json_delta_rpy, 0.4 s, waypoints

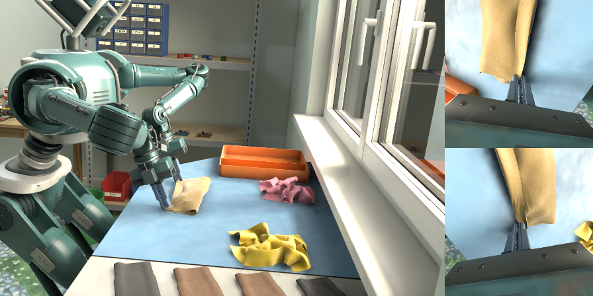R 331 -143 759, 38 0 -92, 92 -3 38, 2. L 331 64 760, 38 0 -92, -92 2 -38, 4. Base. Camera 541 -1229 1242, -6 96 -28, 100 7 6

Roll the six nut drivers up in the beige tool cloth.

{"right": {"position": {"x": 0.1, "y": -0.1, "z": 0.1}, "grip": 0.15}, "left": {"position": {"x": -0.1, "y": 0.2, "z": 0.1}, "grip": 0.11}, "base": {"forward": -0.2, "left": 0.1, "turn_left": 0.0}}
